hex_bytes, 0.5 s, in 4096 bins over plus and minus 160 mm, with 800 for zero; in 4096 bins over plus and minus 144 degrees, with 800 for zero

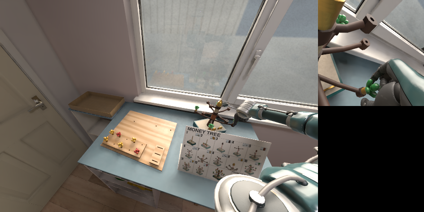R 514 546 477, 8 100 -3, 66 -3 75, 19, tips 16 23 124, 16 71 125, 6 43 68, -10 40 62, -22 40 56. Base. Head -30 40. Camera 1617, 0 64 77, 100 0 0

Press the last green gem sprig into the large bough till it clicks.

7FB8017CC800800800CCE80080080080080080080080187D80480080C80C7FF823800800800800800
